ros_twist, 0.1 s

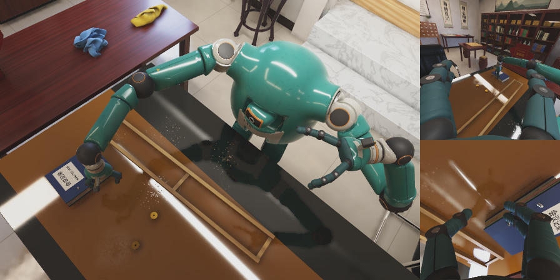R 629 -393 845, 0 0 -100, 65 -76 0, 56, tips 0 -41 146, 12 32 147, -12 32 147. L 389 173 1282, 58 -82 -7, -81 -58 6, 126, tips 0 75 145, 12 -74 147, -12 -74 147. Base. Camera 831 79 1904, -47 -19 -86, -51 86 9

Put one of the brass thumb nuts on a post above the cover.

right_twist: {linear: {x: 0.000, y: 0.000, z: 0.000}, angular: {x: 0.00, y: 0.00, z: 0.00}}
right_gripper: {position: 0.049}
right_thumb: {thumb_x: 0.000, thumb_y: -0.068, thumb_z: 0.001}
right_index: {index_x: 0.000, index_y: 0.000, index_z: 0.000}
right_middle: {middle_x: 0.000, middle_y: -0.019, middle_z: 0.000}
left_twist: {linear: {x: 0.000, y: 0.000, z: 0.000}, angular: {x: 0.00, y: 0.00, z: 0.00}}
left_gripper: {position: 0.126}
left_thumb: {thumb_x: 0.000, thumb_y: 0.000, thumb_z: 0.000}
left_index: {index_x: 0.000, index_y: 0.000, index_z: 0.000}
left_middle: {middle_x: 0.000, middle_y: 0.000, middle_z: 0.000}
cmd_vel: {linear: {x: 0.001, y: -0.077}, angular: {z: 0.55}}
